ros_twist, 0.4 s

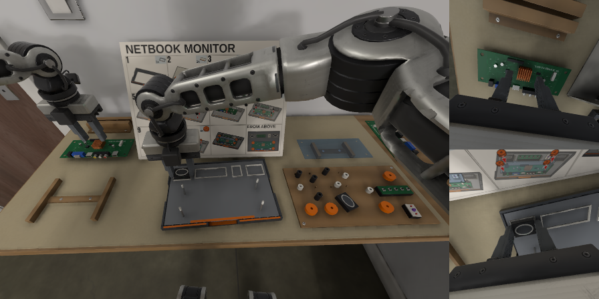R 381 133 884, 0 1 -100, 15 -99 0, 39. L 469 406 906, 0 0 -100, 9 -100 0, 41. Base. Head 4 47. Camera 120 5 1254, 68 4 -73, 7 -100 0

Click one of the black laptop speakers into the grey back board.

right_twist: {linear: {x: -0.002, y: 0.000, z: -0.003}, angular: {x: 0.01, y: 0.00, z: 0.00}}
right_gripper: {position: 0.054}
left_twist: {linear: {x: 0.000, y: 0.000, z: 0.000}, angular: {x: 0.00, y: 0.00, z: 0.00}}
left_gripper: {position: 0.041}
cmd_vel: {linear: {x: 0.000, y: 0.000}, angular: {z: 0.000}}
head: {pan: 0.00, tilt: 0.00}
